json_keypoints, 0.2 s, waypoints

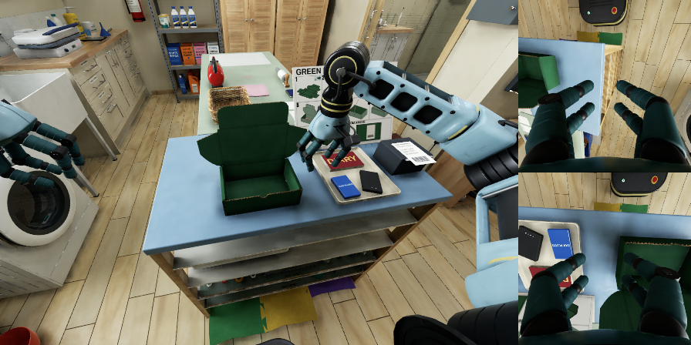R 462 -264 1030, 0 -1 -100, 0 100 -1, 50, tips 19 -33 131, 19 33 131, -19 33 131, -19 -33 131. L 484 277 1100, -1 -27 -96, 0 96 -27, 29, tips 19 23 131, 19 -22 131, -19 -23 131, -19 22 131. Base. Camera 133 -14 1353, 69 -19 -69, -25 -97 1
{"right": {"points": [462.0, -262.9, 1149.8, 462.2, -299.1, 1030.2, 462.4, -229.0, 1029.5], "thumb": [18.5, -33.0, 130.7], "index": [18.6, 33.3, 131.0], "middle": [-18.6, 33.4, 131.4], "ring": [-18.6, -32.7, 130.7]}, "left": {"points": [485.8, 309.8, 1215.1, 484.5, 300.9, 1093.0, 484.4, 253.5, 1106.3], "thumb": [18.6, 23.1, 131.0], "index": [18.6, -22.3, 130.7], "middle": [-18.6, -22.6, 130.9], "ring": [-18.6, 22.4, 130.9]}, "base": [0.0, 0.0, 0.000]}

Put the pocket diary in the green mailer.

{"right": {"points": [462.6, -267.4, 1148.4, 462.8, -303.0, 1028.6, 462.9, -233.2, 1028.3], "thumb": [18.5, -33.0, 130.3], "index": [18.6, 33.2, 130.7], "middle": [-18.6, 33.4, 131.5], "ring": [-18.6, -33.0, 130.9]}, "left": {"points": [486.4, 305.3, 1216.3, 485.1, 297.1, 1094.0, 485.0, 249.4, 1107.2], "index": [18.6, -22.4, 130.8], "middle": [-18.6, -22.4, 130.8], "ring": [-18.6, 22.3, 130.9]}, "base": [-6.1, -50.6, -0.024]}
